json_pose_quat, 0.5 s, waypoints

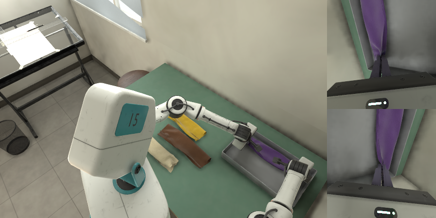R 774 -194 32, 53 2 -85, 82 24 52, 4. L 695 69 33, 50 15 -85, -82 -24 -52, 4. Base. Camera 92 -300 1025, 24 61 -76, 89 -44 -7
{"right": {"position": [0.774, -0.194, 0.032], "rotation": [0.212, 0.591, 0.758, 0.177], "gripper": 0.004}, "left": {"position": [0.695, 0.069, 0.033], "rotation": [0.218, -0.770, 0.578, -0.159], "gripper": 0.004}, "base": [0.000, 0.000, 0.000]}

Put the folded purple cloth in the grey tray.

{"right": {"position": [0.764, -0.196, 0.026], "rotation": [0.207, 0.592, 0.760, 0.172]}, "left": {"position": [0.685, 0.066, 0.026], "rotation": [0.212, -0.772, 0.579, -0.153]}}
